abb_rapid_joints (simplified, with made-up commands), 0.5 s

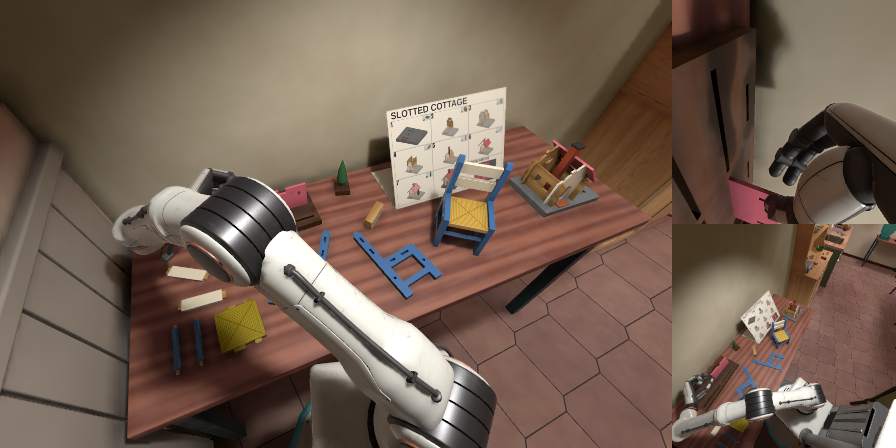R joints -53 49 80 -102 89 26, 633 339 98, 26 -86 -44, 96 28 0, 21, tips 22 46 176, 34 88 178, 9 88 178, -14 57 94, -31 56 84. Torso joints 485. Base. Camera 17 151 726, 63 -7 -78, -10 -99 0
MoveAbsJ [-53.3,48.8,79.6,-101.9,89.3,26.2], v10, fine, tool0;
g_MoveTo 20.9;
Set_thumb [21.5,45.6,176.4];
Set_index [34.0,87.5,178.3];
Set_middle [9.4,88.2,177.6];
Set_ring [-13.7,57.1,93.7];
Set_little [-30.5,55.7,84.3];
Set_torso [485.3];
Set_base [0.0,0.0,0.0];

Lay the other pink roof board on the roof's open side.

MoveAbsJ [-51.7,48.7,82.8,-102.8,87.0,29.8], v60, fine, tool0;
g_MoveTo 21.2;
Set_thumb [21.2,45.5,176.4];
Set_index [33.9,87.5,177.8];
Set_ring [-13.7,56.9,93.5];
Set_little [-29.8,55.8,84.0];
Set_base [0.0,-0.1,0.0];
